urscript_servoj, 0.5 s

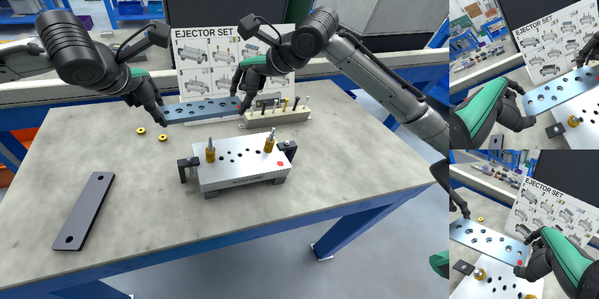R joints 60 54 -39 112 62 -76 49, 547 -171 192, -2 32 -95, 100 2 -1, 33, tips 15 15 125, 15 81 125, 6 45 62, -10 43 56, -22 42 51. L joints 103 39 -90 109 62 -66 84, 540 11 192, 0 -31 -95, -100 -1 0, 33, tips 18 -15 125, 17 -81 126, 6 -45 62, -10 -43 56, -22 -42 51. Torso joints 228. Base. Head -15 39. Camera 146 -21 478, 65 -20 -73, -26 -97 4
servoj([1.0466, 0.9381, -0.6838, 1.9586, 1.0767, -1.3350, 0.8605]) # right
rq_move(167) # right
set_thumb([0.015, 0.015, 0.125]) # right
set_index([0.015, 0.081, 0.125]) # right
set_middle([0.006, 0.045, 0.062]) # right
set_ring([-0.010, 0.043, 0.056]) # right
set_little([-0.022, 0.042, 0.051]) # right
servoj([1.7925, 0.6842, -1.5735, 1.9106, 1.0798, -1.1478, 1.4624]) # left
rq_move(167) # left
set_thumb([0.018, -0.015, 0.125]) # left
set_index([0.017, -0.081, 0.126]) # left
set_middle([0.006, -0.045, 0.062]) # left
set_ring([-0.010, -0.043, 0.056]) # left
set_little([-0.022, -0.042, 0.051]) # left
set_torso([0.228])
set_base([0.000, 0.000, 0.0000])
set_head([-0.2615, 0.6819])

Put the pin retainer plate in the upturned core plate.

servoj([1.0531, 0.9335, -0.6851, 1.9550, 1.0719, -1.3414, 0.8645]) # right
rq_move(207) # right
set_thumb([0.019, 0.052, 0.113]) # right
set_index([0.020, 0.043, 0.114]) # right
servoj([1.7924, 0.6929, -1.5716, 1.9117, 1.0845, -1.1439, 1.4538]) # left
rq_move(207) # left
set_thumb([0.020, -0.052, 0.114]) # left
set_index([0.020, -0.043, 0.114]) # left
set_ring([-0.011, -0.042, 0.056]) # left
set_base([-0.052, -0.074, 0.0002])
set_head([-0.2609, 0.6798])
